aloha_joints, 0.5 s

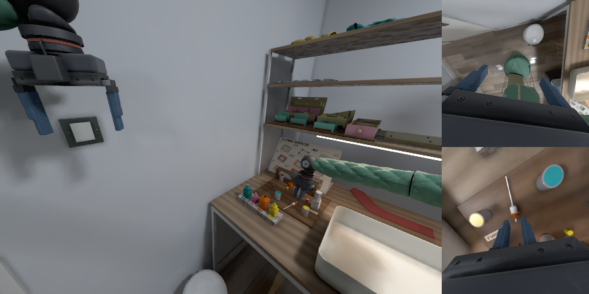R joints 89 79 -100 94 100 -78 -85, 690 -640 61, -3 19 -98, 99 14 0, 24. L joints 130 48 -86 120 -49 104 -101, 499 152 563, 0 0 -100, 0 -100 0, 110. Torso joints 607. Base. Camera 150 -30 626, 90 -26 -35, -27 -96 0
[2.270, 0.837, -1.498, 2.099, -0.854, 1.814, -1.769, 1.00, 1.548, 1.386, -1.739, 1.646, 1.741, -1.356, -1.487, 0.21, 0.607, 0.000, 0.000, 0.000]

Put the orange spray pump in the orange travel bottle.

[2.271, 0.837, -1.498, 2.100, -0.854, 1.814, -1.768, 1.00, 1.542, 1.384, -1.741, 1.645, 1.736, -1.348, -1.486, 0.21, 0.607, 0.000, 0.000, 0.000]
